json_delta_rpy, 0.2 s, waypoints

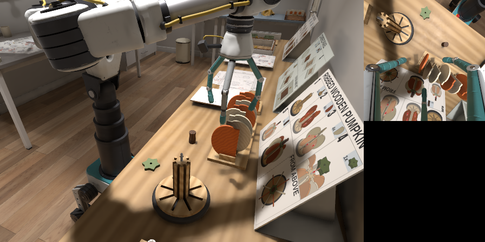R 604 -120 991, 0 1 -100, -12 99 1, 115, tips 0 -63 200, 55 32 200, -56 32 200. Camera 757 -675 1303, -40 75 -53, 88 48 1

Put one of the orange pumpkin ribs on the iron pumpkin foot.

{"arm": {"position": {"x": 7.4, "y": 3.2, "z": -33.5}, "rotation": {"roll": -0.3, "pitch": -0.3, "yaw": -0.1}, "grip": 0.54, "thumb": {"thumb_x": 0.0, "thumb_y": 11.0, "thumb_z": 0.0}, "index": {"index_x": -10.0, "index_y": -5.4, "index_z": 0.0}, "middle": {"middle_x": 10.1, "middle_y": -5.0, "middle_z": 0.0}}}
